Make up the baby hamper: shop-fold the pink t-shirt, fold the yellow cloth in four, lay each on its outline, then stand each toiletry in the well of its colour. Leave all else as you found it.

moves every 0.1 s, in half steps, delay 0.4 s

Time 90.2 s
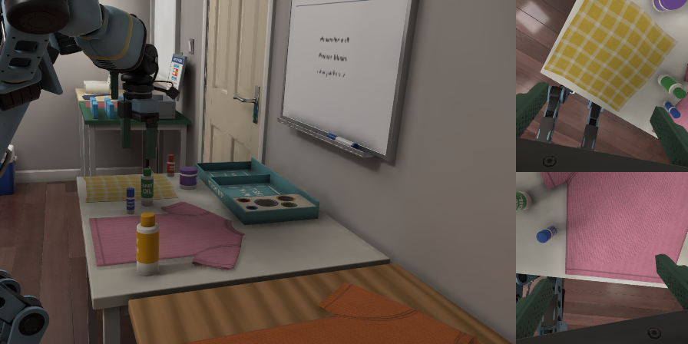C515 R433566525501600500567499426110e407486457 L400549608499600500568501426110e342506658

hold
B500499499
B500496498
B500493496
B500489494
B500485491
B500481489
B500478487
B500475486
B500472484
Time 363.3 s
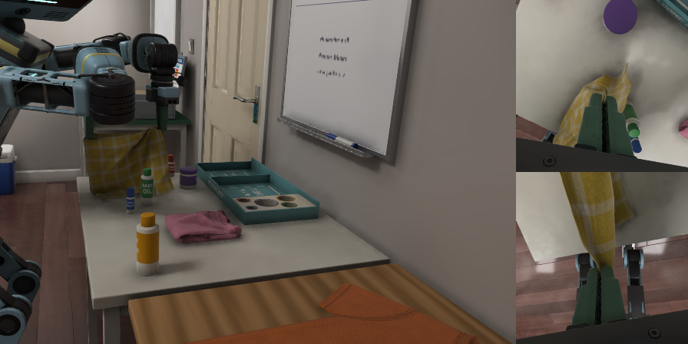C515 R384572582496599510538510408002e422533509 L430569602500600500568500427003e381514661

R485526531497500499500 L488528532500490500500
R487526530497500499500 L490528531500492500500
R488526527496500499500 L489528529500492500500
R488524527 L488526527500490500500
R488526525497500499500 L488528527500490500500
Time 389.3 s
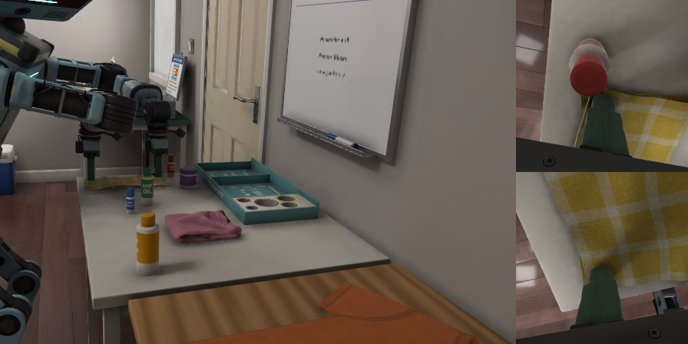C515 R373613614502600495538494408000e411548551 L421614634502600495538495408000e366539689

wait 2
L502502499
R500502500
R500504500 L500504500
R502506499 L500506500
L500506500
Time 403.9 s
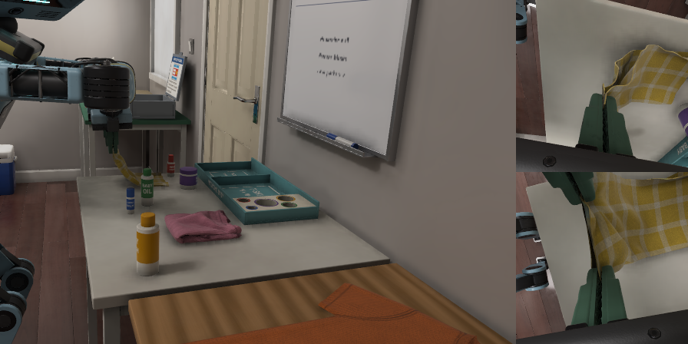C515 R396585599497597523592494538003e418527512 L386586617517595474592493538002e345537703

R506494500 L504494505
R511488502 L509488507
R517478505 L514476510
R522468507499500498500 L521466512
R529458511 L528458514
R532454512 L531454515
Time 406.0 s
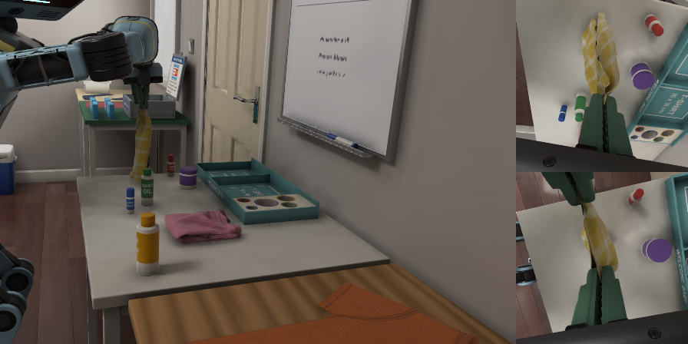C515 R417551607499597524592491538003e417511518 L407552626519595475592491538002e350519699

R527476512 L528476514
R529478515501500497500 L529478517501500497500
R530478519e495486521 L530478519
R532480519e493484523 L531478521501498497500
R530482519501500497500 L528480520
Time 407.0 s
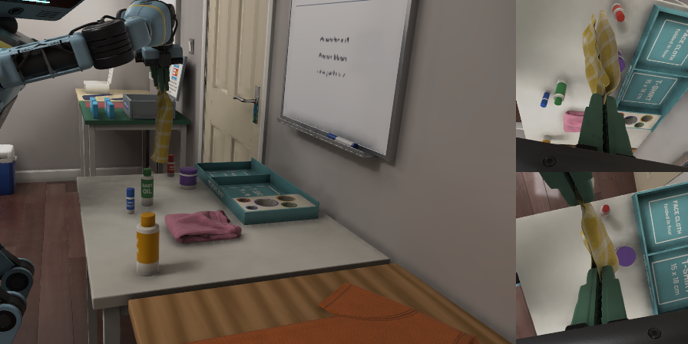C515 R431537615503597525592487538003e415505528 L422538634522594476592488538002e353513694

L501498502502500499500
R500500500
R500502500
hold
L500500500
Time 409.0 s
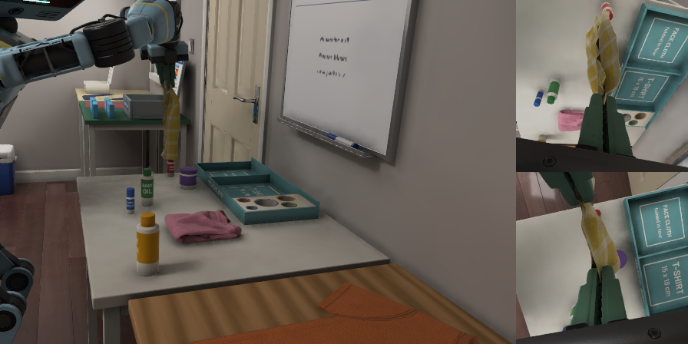C515 R434536617504597526591486538003e414504531 L425536636524594477592486538002e354512692

B509501500
B509501500
B508500500
B506500500
B504500500
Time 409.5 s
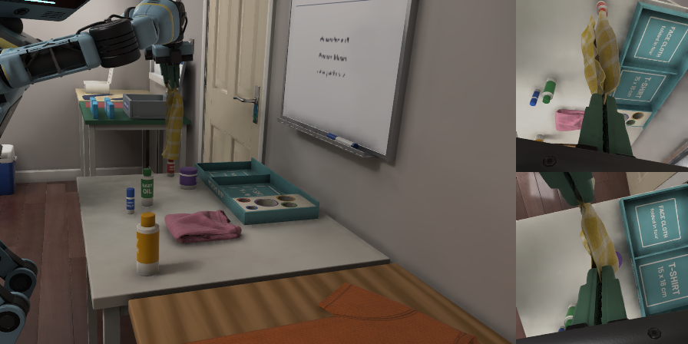C515 R438536619504597526591486538003e417504532 L429536637524594477592486538002e357512694

hold
L498500501
hold
hold
hold
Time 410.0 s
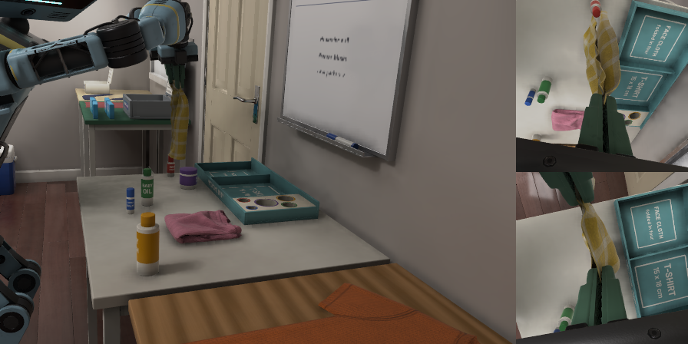C515 R441536620504597526592486538003e420504534 L432536639524594477592486538002e361512695

hold
R500500500 L500500500
hold
hold
hold
hold
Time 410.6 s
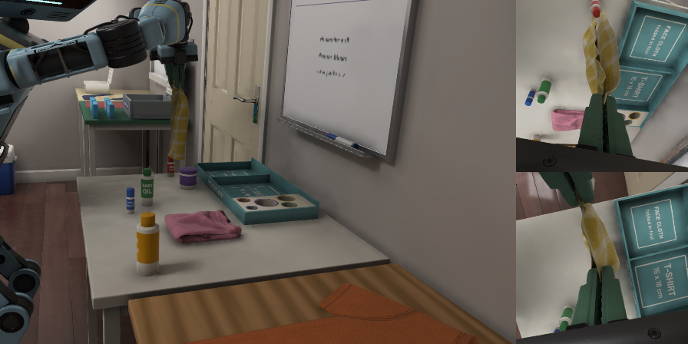C515 R441536620504597526591486538003e420504534 L432536639524594477592486538002e361512695

hold
hold
hold
hold
R500500500 L500500500
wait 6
B500496502
B500490506
B500483511
B500477515
B501472518
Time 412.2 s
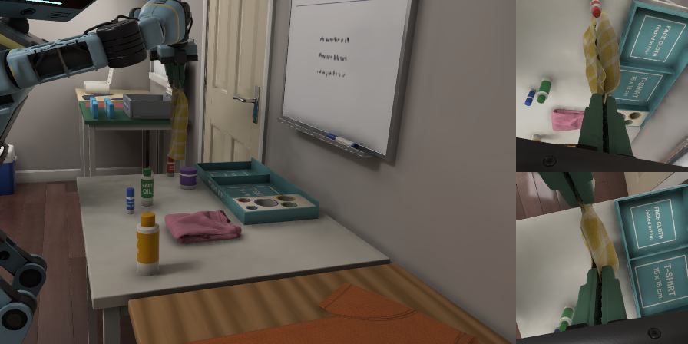C515 R441536620504597526591486538003e420504534 L432536638524594477592486538002e361512695

B501469521
B501467522
B501465522
B501466522
B500468521
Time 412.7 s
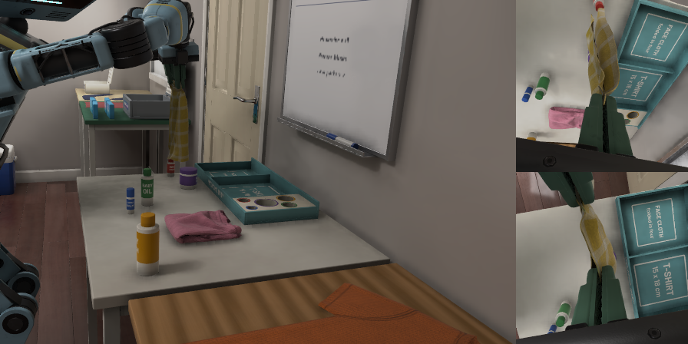C515 R442536617503597526590486542003e425504530 L432536635525594478590486542002e359512688

B500472519
B500477515
B500483511
B500490507
B501496503
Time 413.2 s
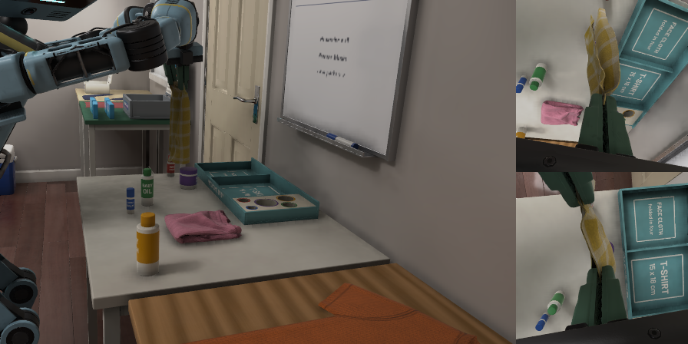C515 R445536611501597526586486549003e435504523 L434536628526594480586486549002e356512676

B503495503
B508489507
B513482512
B517475515
B520470518
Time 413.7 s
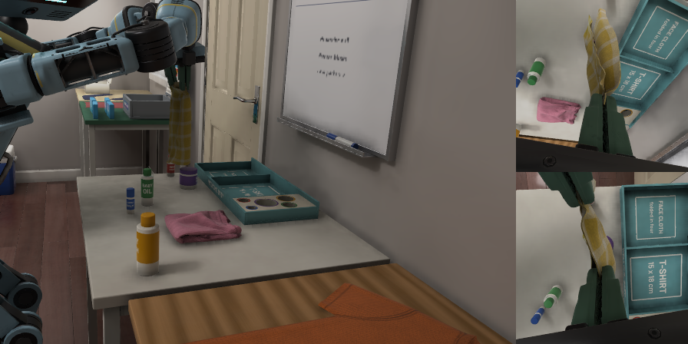C515 R446536608500596526584486552003e440504521 L434536625527594481584486552002e355512670

B523468520
B523467520
B522469519
B519472517
B516477515
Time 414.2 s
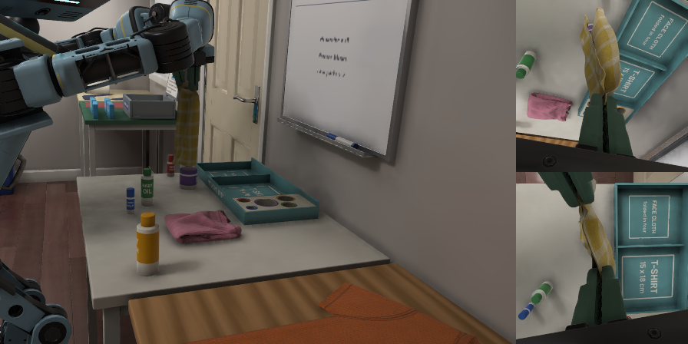C515 R453536609499597526582486555003e452504521 L440536625528594482582486555002e361512666

B511483511
B506491506
hold
hold
hold
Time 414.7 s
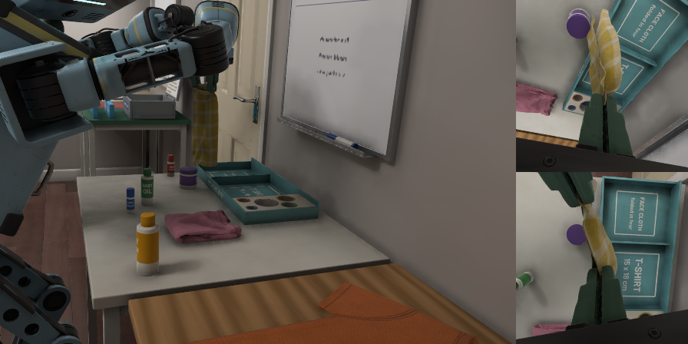C515 R467536609497597526578486561003e471504521 L454536625529594484578486561002e370512660

hold
hold
hold
hold
hold
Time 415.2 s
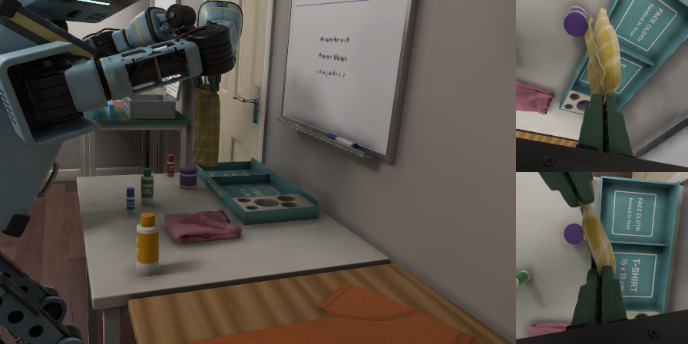C515 R468535610497597526577486562003e473504522 L454536625529594484577486562002e371512659

hold
hold
R500500500 L500500500
hold
hold
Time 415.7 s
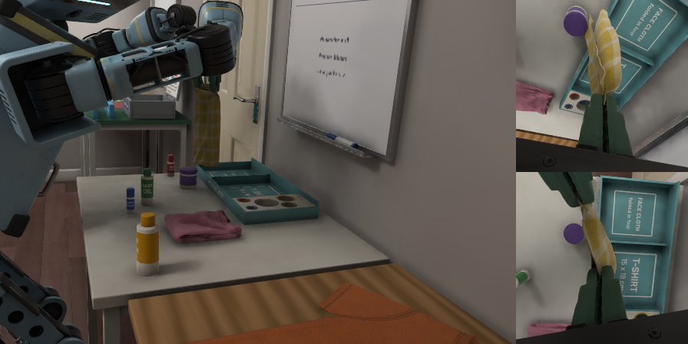C515 R469536610497597526577486562003e473504522 L455536625529594484577486562002e371512659

hold
R499500504500504500500 L499500504500504500500
R499500509502508499500 L501500510501510497500
R498500518501512497500 L503500520501510497500
R498502524501512497500 L504500528501510497500
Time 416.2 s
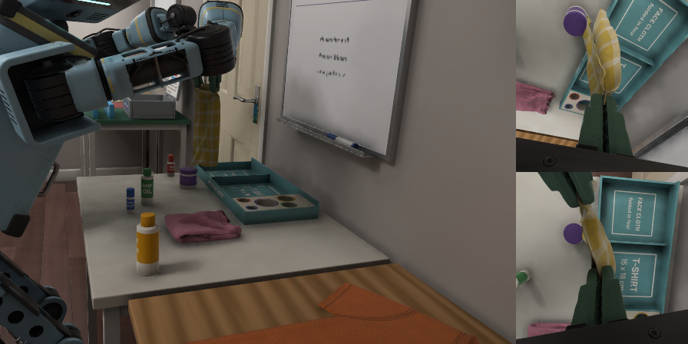C515 R469536610497597526577486562003e473504522 L455536625529594484577486562002e371512659

R496502531499510498500 L502502537501510497500
R497502535499510498500 L504502541501510497500
R496500537501510497500 L504502543502510499500
R495500540502512499500 L505500545502510499500
R497502539502512499500 L507500544501512497500
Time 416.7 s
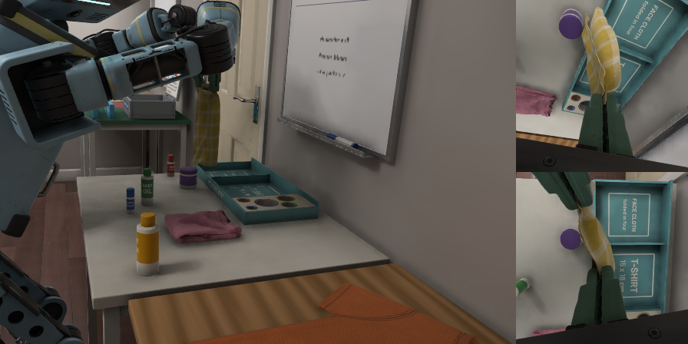C515 R468536612500596527581485557003e472504524 L455536628529594483581485557002e370513660

R498502537501510497500 L507502544501512497500
R499502532501510497500 L507502540501510497500
R499502528501512497500 L507502532501510497500
R503504520501512497500 L508502523503510497500
R505504513501510497500 L508504516504510499500
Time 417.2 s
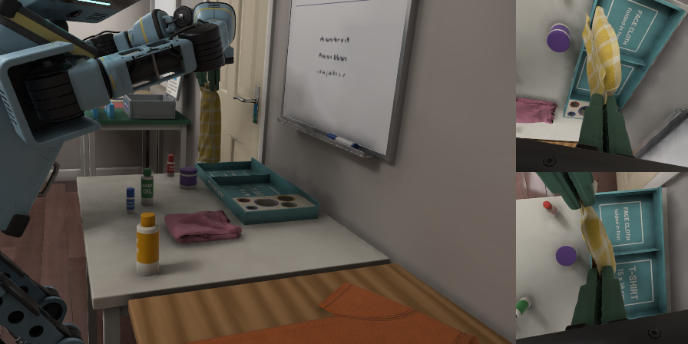C515 R467536622503596527586484548003e466504534 L457537639529594481586483548002e370514661

R507508508 L508508510502506499500
R506514504501502497500 L508514506501502497500
R508524504 L508524504
R508530504501500497500e507508495 L508530504501500497500
R507536502501500497500 L508536504501500497500
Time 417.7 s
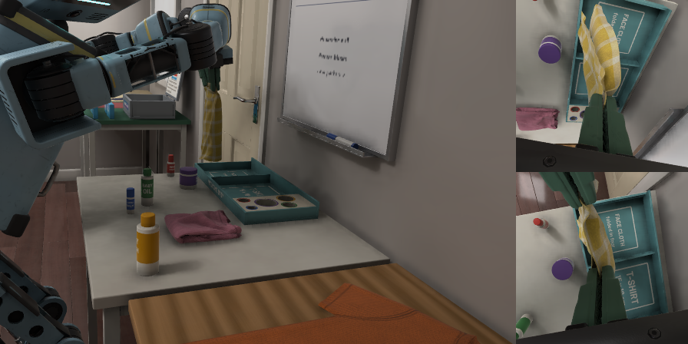C515 R468537630508596528590481538003e461504540 L459537648529593479590481538002e371515660

R507536502 L507538502501500497500
R505538502501500497500 L505538502501500497500
R505532502 L505530502501500497500
R504524501501500497500 L503524501501500497500
R502516499501500497500 L503516501501500497500
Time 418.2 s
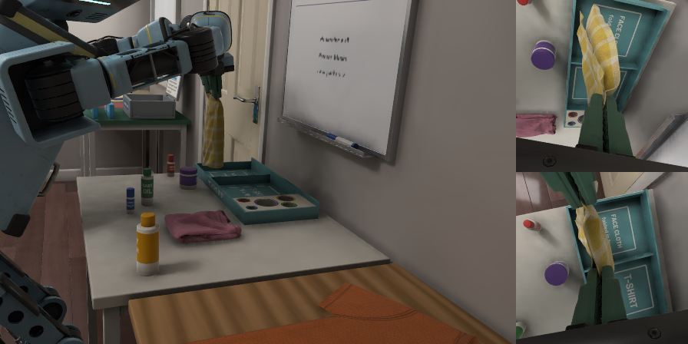C515 R470543631511595529590479537003e462506540 L461544649531593479590478537002e371518661

R500508500
R500502500 L500502500
hold
hold
hold
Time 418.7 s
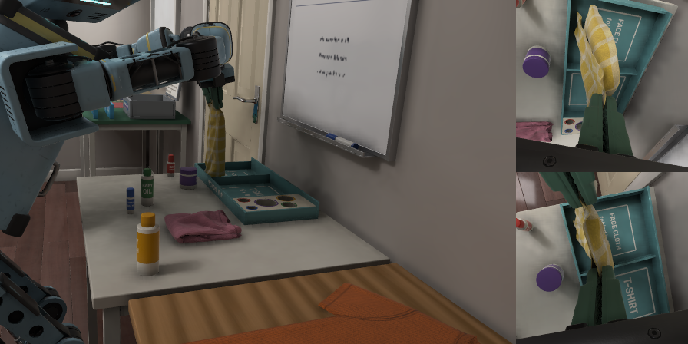C515 R471551631512595530590477537003e464510539 L462551649533592480590476537002e370522662

hold
hold
R497500499 L496500499
R492500496 L490502497
R487502492 L485502493
R482502489499502503500 L480502490499502503500
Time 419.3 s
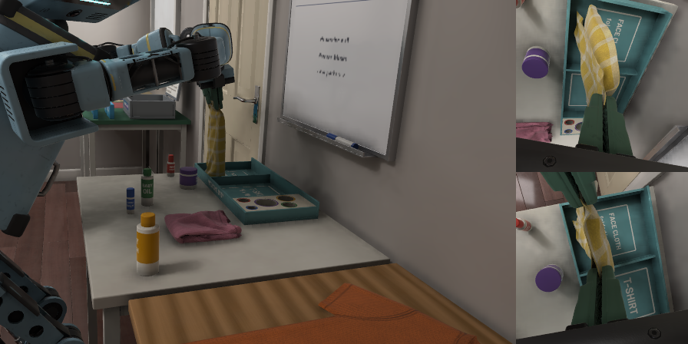C515 R471551631513595530590476537003e464510539 L462552649533592480590476537002e370523662

R479502488 L475502488
R479502488499500503500 L473502488499500503500
R480502490 L475502490
R480502490499500503500e503492490 L477502489
R485502493 L483502493499500503500
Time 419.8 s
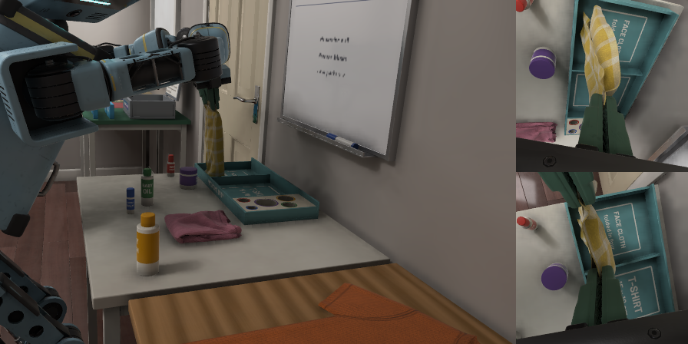C515 R468551630512595530590477537003e465510538 L459552648532592480590477537002e367523663

R490500495 L488502496
L495498498
R499500498498500501500
L500500500
hold
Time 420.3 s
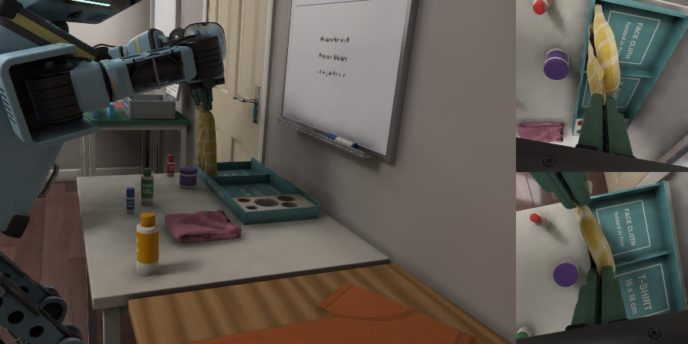C515 R463552628511595529590479537003e466509536 L453553645531593479590478537002e362525666

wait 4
R505508502 L505506502
R512516504501500497500 L510514505502502499500
R520524508 L520522508
R530528513501500497500 L530526513501500497500
R548530522504500494500 L548530522504500492500e523508488
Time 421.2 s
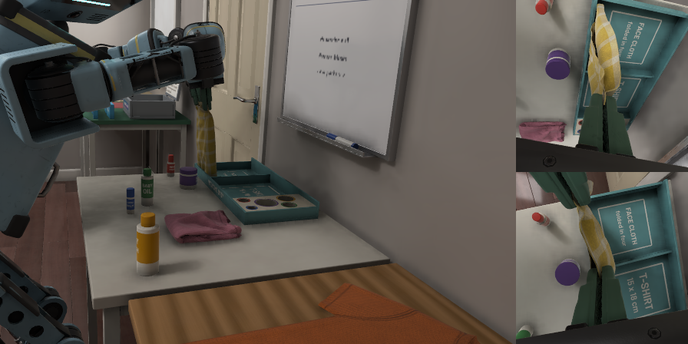C515 R462552627510595528590479537003e466509536 L452553645530593479590479537002e362525666

R567534528505500490500 L566534530506500487500e538508482
R579540532506500485500 L580538534507500485500e545514476
R583548532507500483500 L584548534507498485500
R572544530507500485500 L574544529507498485500
R557544523506500487500 L557542523506500487500
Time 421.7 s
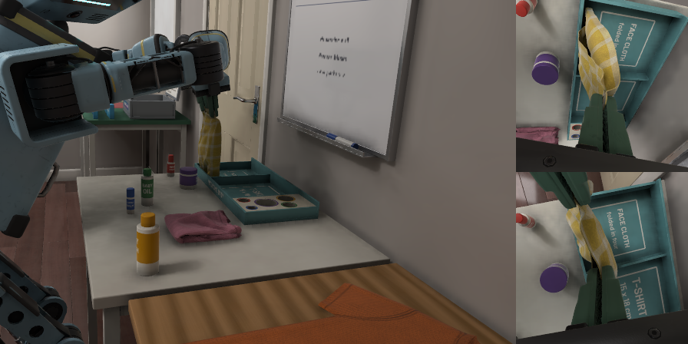C515 R469558630513595530590476537003e466513537 L459559648533592480590476536002e366527664

R545536518506500487500 L545536520506500487500
R539534516504500488500 L538534517504500488500
R534534513503500490500 L533534516503500490500
R530538513502500493500 L531536515504500492500
R529536511502502495500 L527534512
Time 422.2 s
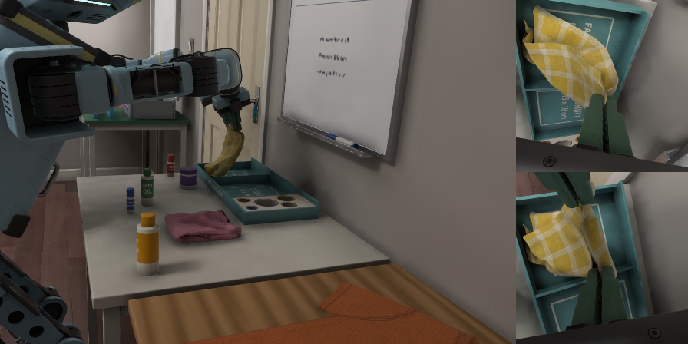C515 R488570638524591535586463536003e463521543 L478570655544589485586463535002e378532657

R525532510502502495500 L525532510503498497500
R520524508502500495500 L520524508502498495500
R513516506502500495500 L513516506502500495500
R505508502 L506508504
hold
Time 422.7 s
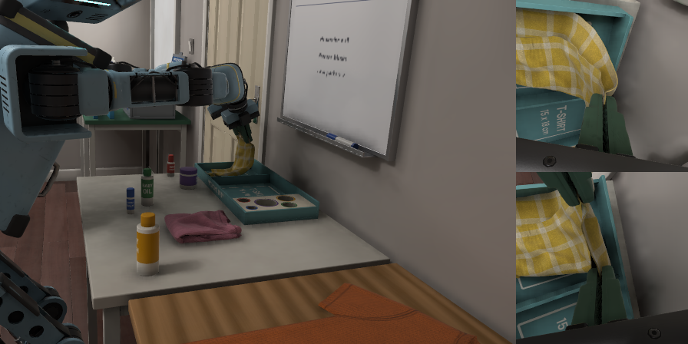C515 R497578641531588537583457535003e460528547 L486579659550585487583456533002e383537652

hold
hold
hold
hold
R499494498499500503500 L497494499
